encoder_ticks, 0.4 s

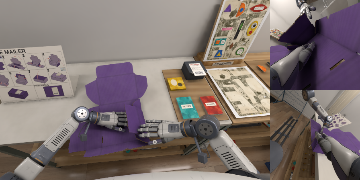R joints -21 33 -6 132 64 -71 -51, 292 -139 903, 5 17 -98, 26 95 18, 30, tips 55 104 74, 26 143 97, 3 155 101, -18 145 98, -40 123 85. L joints 12 29 -36 93 82 -62 -75, 405 63 810, 1 -29 -96, 2 96 -29, 29, tips 56 -104 74, 27 -143 98, 4 -153 102, -18 -145 97, -40 -123 85. Torso joints 797. Base. Head -6 52. Camera 121 -7 1502, 62 -6 -79, -10 -100 0
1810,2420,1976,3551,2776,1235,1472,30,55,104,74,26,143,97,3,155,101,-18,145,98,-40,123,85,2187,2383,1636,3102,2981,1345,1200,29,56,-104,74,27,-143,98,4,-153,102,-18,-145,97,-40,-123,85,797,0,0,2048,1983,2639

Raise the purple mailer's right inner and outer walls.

1783,2485,2075,3523,2903,1232,1406,30,56,104,74,26,143,97,6,156,98,-18,145,97,-40,123,84,2201,2378,1613,3097,2924,1345,1257,14,56,-104,74,28,-143,98,-6,-130,120,-18,-145,98,-40,-123,85,796,0,0,2048,1984,2639
